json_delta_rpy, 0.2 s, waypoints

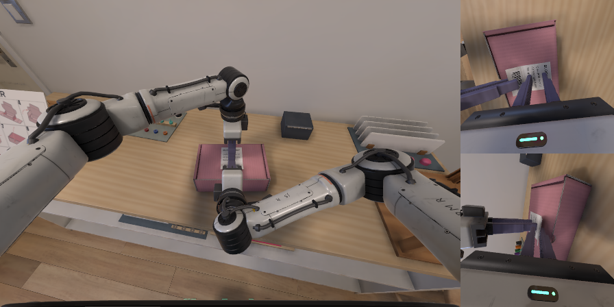R 478 -4 98, 90 0 -44, -44 0 -90, 12. L 542 -5 92, 3 0 -100, 100 1 3, 27. Base. Head 0 49. Camera 147 0 540, 66 0 -75, 0 -100 0

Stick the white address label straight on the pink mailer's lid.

{"right": {"position": {"x": -1.8, "y": 0.2, "z": -1.2}, "rotation": {"roll": 0.2, "pitch": -0.3, "yaw": 0.1}, "grip": 0.12}, "left": {"position": {"x": 0.2, "y": -0.1, "z": -7.0}, "rotation": {"roll": -0.2, "pitch": -0.4, "yaw": 0.5}}, "base": {"forward": 0.0, "left": -0.1, "turn_left": 0.0}, "head": {"pan": -0.1, "tilt": 0.0}}
